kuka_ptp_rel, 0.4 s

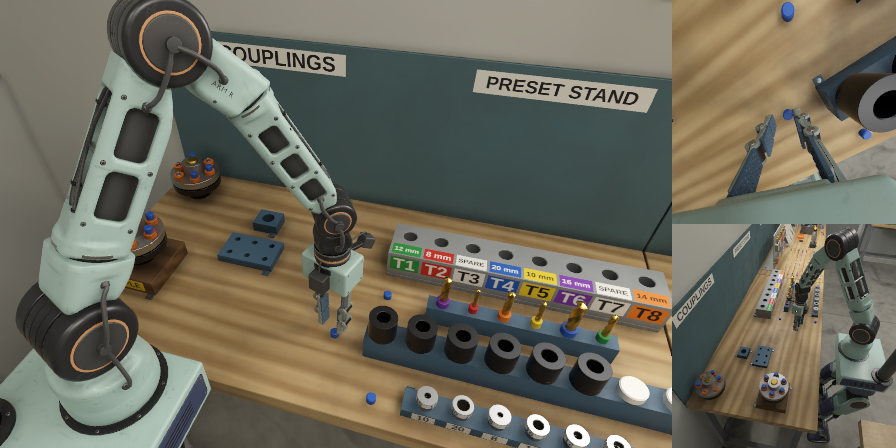R joints 23 29 -19 126 20 28 -39, 325 -244 46, 0 1 -100, -32 -95 -1, 32. Torso joints 404. Base. Camera -225 -414 797, 72 21 -66, 28 -96 -1

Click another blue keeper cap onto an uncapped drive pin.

PTP_REL {A1 1.14, A2 0.52, A3 0.27, A4 0.14, A5 0.20, A6 -0.78, A7 -1.32}
